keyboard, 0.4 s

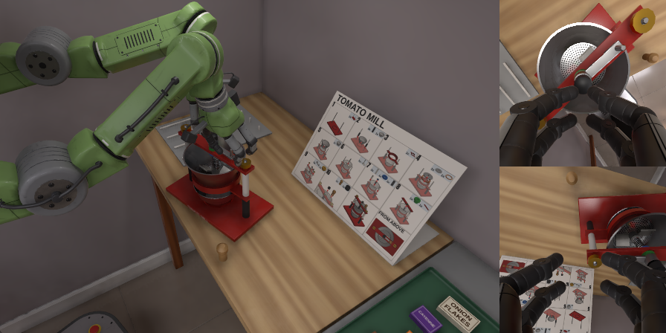R -38 491 628, 21 95 22, -72 0 69, 42, tips 19 -29 146, 18 29 146, -18 29 147, -18 -29 147. L -117 520 766, 0 100 0, 3 0 -100, 9, tips 19 12 147, 18 -13 147, -18 -14 147, -18 12 147. Base. Camera 794, 0 65 76, 100 0 0

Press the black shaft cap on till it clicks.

L> x9 thumb 0 -6 0 index 0 5 0 middle 0 6 0 ring 0 -5 0
